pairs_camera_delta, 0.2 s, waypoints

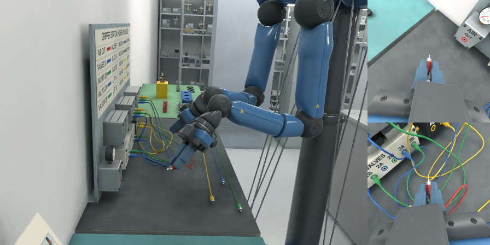R -34 24 1306, -63 53 56, 53 -23 81, 11. L -23 122 977, -60 77 -20, -58 -26 77, 11. Base. Camera 529, 5 -96 -29

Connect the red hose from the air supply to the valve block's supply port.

R: position x=-11 y=+3 z=-54 rotation rx=-0.3 ry=-7.6 rz=-2.6 grip=-11 | L: position x=-14 y=-12 z=+2 rotation rx=-0.4 ry=+7.6 rz=+2.3 grip=-11 | base forward=+0 left=+0 turn_left=+0.0
